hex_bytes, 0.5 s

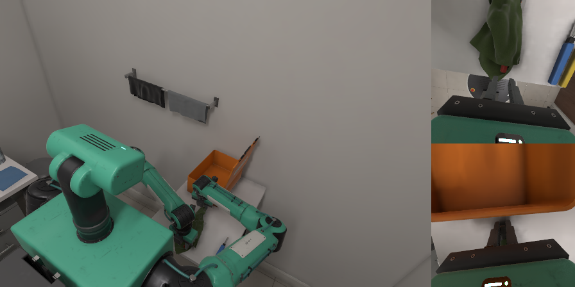R 51 1046 825, 11 97 22, 90 0 -44, 13. L -33 1009 588, 3 100 5, 87 0 -49, 24. Base. Camera 1063, 6 61 79, 99 -10 0

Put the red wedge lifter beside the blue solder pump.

800800800800800800EB98557F7848805801873C7D800800800
